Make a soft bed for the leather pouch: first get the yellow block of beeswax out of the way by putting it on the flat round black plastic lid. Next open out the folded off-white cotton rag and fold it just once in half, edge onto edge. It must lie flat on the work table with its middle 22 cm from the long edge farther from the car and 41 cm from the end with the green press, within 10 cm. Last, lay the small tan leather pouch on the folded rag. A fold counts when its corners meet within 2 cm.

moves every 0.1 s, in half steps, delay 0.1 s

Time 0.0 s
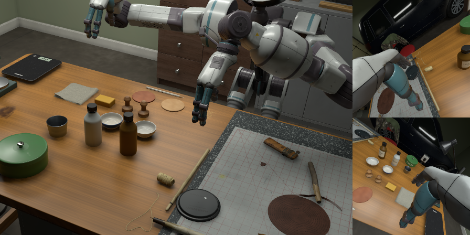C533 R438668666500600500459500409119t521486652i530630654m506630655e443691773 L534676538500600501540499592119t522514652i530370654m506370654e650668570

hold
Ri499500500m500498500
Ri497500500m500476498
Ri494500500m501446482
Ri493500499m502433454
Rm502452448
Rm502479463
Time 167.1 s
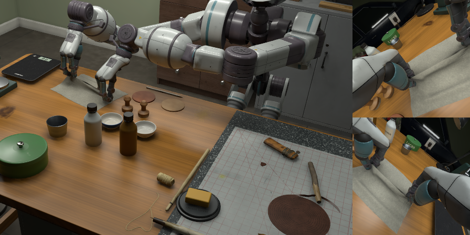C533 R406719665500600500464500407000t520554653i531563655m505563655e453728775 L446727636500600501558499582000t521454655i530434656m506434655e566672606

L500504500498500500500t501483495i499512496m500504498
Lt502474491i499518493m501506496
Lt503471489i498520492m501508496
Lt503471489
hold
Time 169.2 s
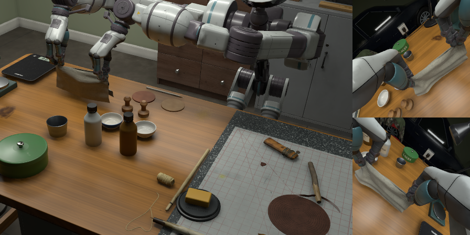C533 R398696645500600501473501404000t520554653i531563655m505564655e442671772 L443699624500600500557500582000t517453654i525435655m506435655e568654609

R481492452e502430460 L483486456
R482498460e500454464 L484490463
R488498477496498500500e500474478 L490494479
Re499494494
R502500502
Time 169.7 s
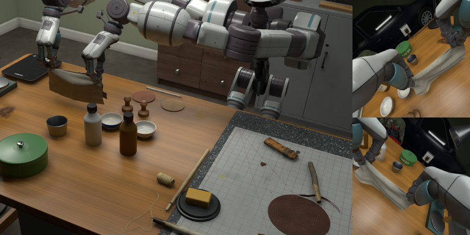C533 R393694634500600501475501403000t520554653i531563655m505564655e443650763 L439695614501600500556499583000t517453654i525435655m506435655e567652610

R500500500 L502498500
hold
hold
hold
hold
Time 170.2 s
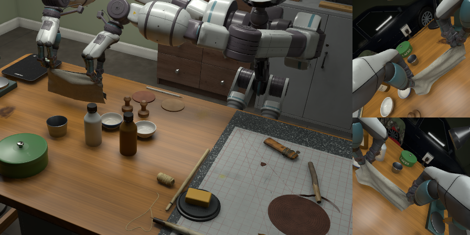C533 R394694634500600500476500403000t520554653i531563655m505564655e443650763 L439695614500600500556500583000t517453654i525435655m506435655e567653610

hold
hold
hold
hold
hold
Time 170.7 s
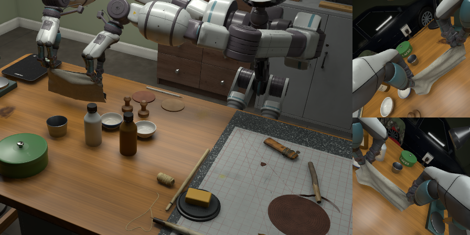C533 R394694634500600500476500403000t520554653i531563655m505564655e443650763 L439695614500600500556500583000t517453654i525435655m506435655e567653610

hold
hold
hold
hold
R498500500
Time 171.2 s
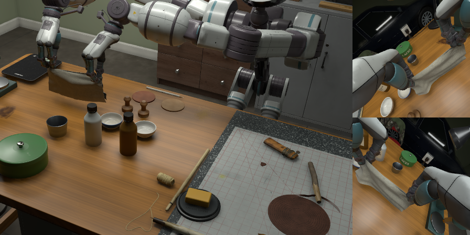C533 R394694634500600500476500403000t520554653i531563655m505564655e443650763 L439695614500600500556500583000t517453654i525435655m506435655e567653610

hold
hold
hold
hold
hold
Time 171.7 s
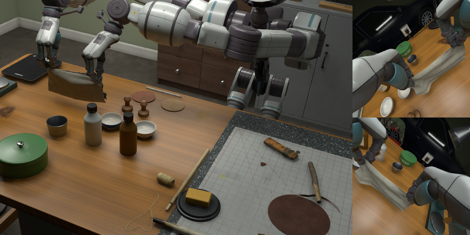C533 R393694634500600500476500403000t520554653i531563655m505564655e443650763 L439695614500600500556500583000t517453654i525435655m506435655e567653610

hold
hold
hold
hold
hold
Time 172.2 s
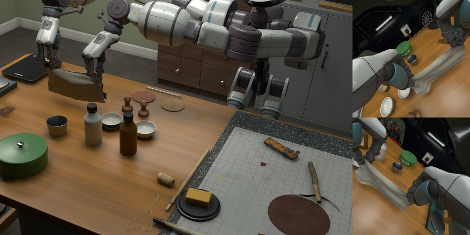C533 R393694634500600500476500403000t520554653i531563655m505564655e443650763 L439695614500600500556500583000t517453654i525435655m506435655e567653610

hold
hold
hold
hold
hold
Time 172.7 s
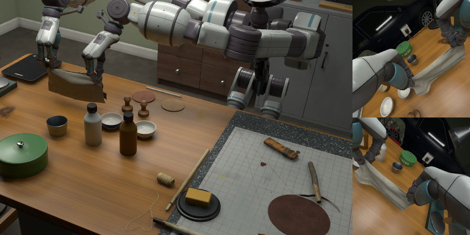C533 R393694634500600500476500403000t520554653i531563655m505564655e443650763 L439695614500600500556500583000t517453654i525435655m506435655e567653610

hold
hold
R503520508496500502500 L502520504496500502500
R504538516490500503500 L503538508492500505500
R506542521486500503500 L503542514493500507500
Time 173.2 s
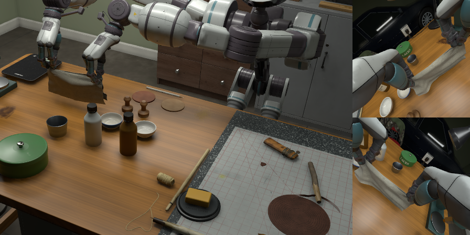C533 R394696635499600498476498403000t520554653i531563655m505564655e443652765 L440698614499600498556502583000t517453654i525435655m506435655e567653610

R506532523486500501500 L504534518493500507500
R510528523488500503500 L506530517490500505500
R512526523486500503500e503666510 L510528519488500505500
R513526529486500503500e515656510 L511528525489500507500e505498493
R512528537486500503500e526632519 L513528531489500509500e506496495
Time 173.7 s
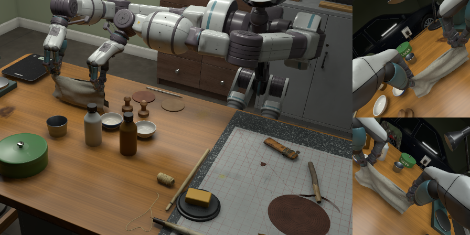C533 R396704641496599485476484404000t520554653i531563655m505563655e442689772 L441706618493599490556512582000t517453654i525435655m506435655e569656607

R515528543484500504500e534624519 L514528539485500510500
R517532546483500506500e544626521 L519532544483500512500e498516496
R519534548481500506500 L519532548481500512500e495536494
R519536546480500504500e535570512 L521536546481500512500e491552495
R519536544482498504500e560602518 L519532546481500510500e488556499
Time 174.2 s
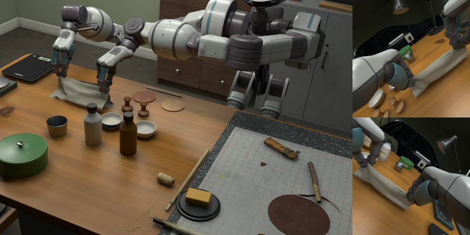C533 R400712652492595469476468408000t520554653i531563655m505563655e453724778 L445714628483595475554530579000t517453654i525435655m506435655e569659605

R521534544480500504500 L521532546483500510500e488558501
R521532544480500504500 L521528544483500510500e486554505
R519532544484500504500 L521528542483500510500e488560505
R519526542484500504500 L519522542485500510500e489560507
R518522540484500504500 L519520542485498510500e487558511
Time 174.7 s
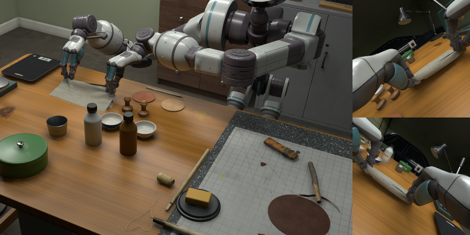C533 R405721663488588453478452415000t520554653i531563655m505564655e470749782 L450721639473588461550547573000t517453654i525435655m506435655e566674606

R516518537486500503500 L516518537487498507500e489556511
R513512533488498503500 L513514533487500507500e489554513
R508508519492498501500 L510510519e493536509
R503504508496500500500 Le496516504
L500500498
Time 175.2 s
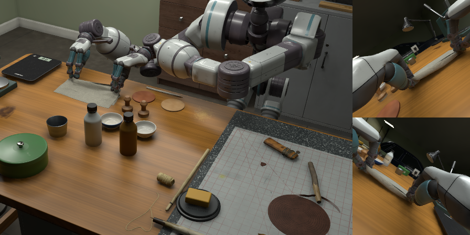C533 R408724670486582444480442421000t520554653i531563655m505564655e483762783 L453724647468582453547557568000t517453654i525435655m506435655e564688608

R500500500
L500500500
hold
hold
R502498498 L500500500500500502500
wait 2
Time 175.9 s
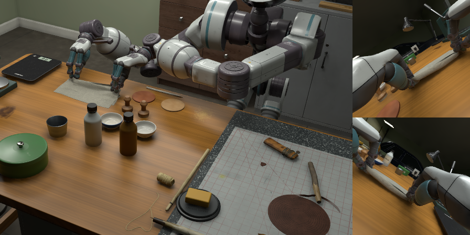C533 R408724670486582444480442421000t520554653i531563655m505563655e483762783 L453724647468582453546557568000t517453654i525435655m506435655e564688608

hold
R500488498508500497500 L500488500506500495500
R500474498516500496500 L500474500511500491500
R502454496524500496500 L500456498519500486500e504486496
R502444496529500493500 L502448500524500483500e505464493
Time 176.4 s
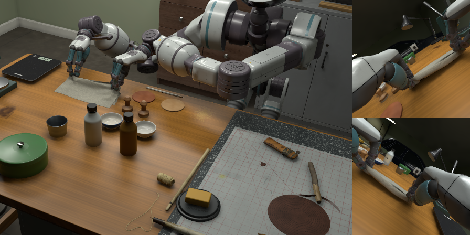C533 R408721670487586450479449417000t520554653i531563655m505563655e479758784 L453721647471586458549551571000t517453654i525435655m506435655e564688608

R502436496533500492500 L502442504528500481500e504442496
R502436500535500490500 L505442508530500481500e500436500
R505438508537500490500 L508444515532500479500e500438502
R507440511535500492500 L510446521530500479500e499440506
R510446515533500492500 L511452525528500481500e499442508
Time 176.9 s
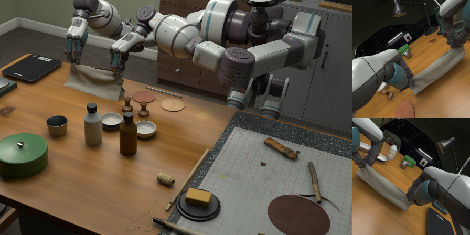C533 R410705671495598479476478405000t520554653i531563655m505564655e460730786 L455707650488598482555522581000t517453654i525435655m506435655e565675608

R510454519529500493500 L511462525526500483500e497450510
R508466515523500494500 L510472521521500488500e501462506
R505476512516500496500 L506480515513500491500e502470504
R503490506510500497500 L503492508e502484502
L500496502502500498500
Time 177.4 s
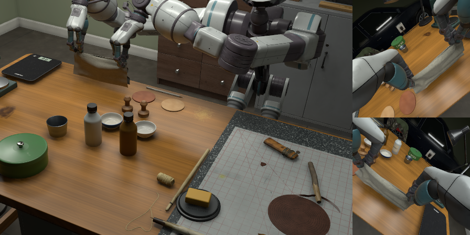C533 R412695676500600500476500403000t520554653i531563655m505564655e451710783 L458699656500600500556500583000t517453654i525435655m506435655e564662610

L500500500
hold
hold
hold
hold
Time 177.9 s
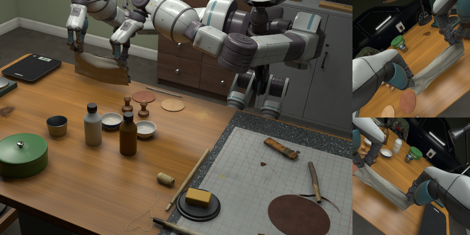C533 R412695676500600500476500403000t520554653i531563655m505564655e450709783 L458699656500600500556500583000t517453654i525435655m506435655e564662610

hold
hold
hold
hold
hold
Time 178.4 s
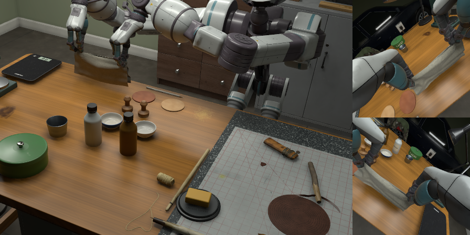C533 R412695676500600500476500403000t520554653i531563655m505564655e450709783 L458699656500600500556500583000t517453654i525435655m506435655e564662610

hold
hold
hold
hold
hold
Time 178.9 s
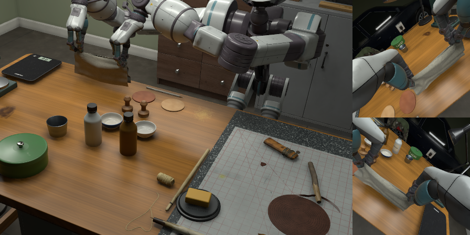C533 R412695676500600500476500403000t520554653i531563655m505564655e450709783 L458699656500600500556500583000t517453654i525435655m506435655e564662610

hold
hold
hold
hold
hold
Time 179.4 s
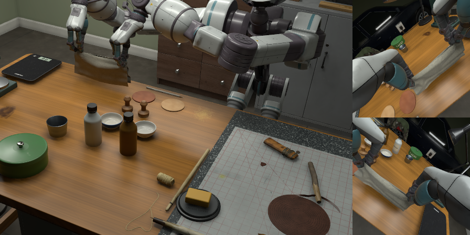C533 R412695676500600500476500403000t520554653i531563655m505564655e450709783 L458699656500600500556500583000t517453654i525435655m506435655e564662610

hold
hold
R497520494504500500500 L497518492504500498500e505496493
R495538486510500499500 L492534485510500495500e508486495
R487546473514500497500 L487540471513500493500e511480493
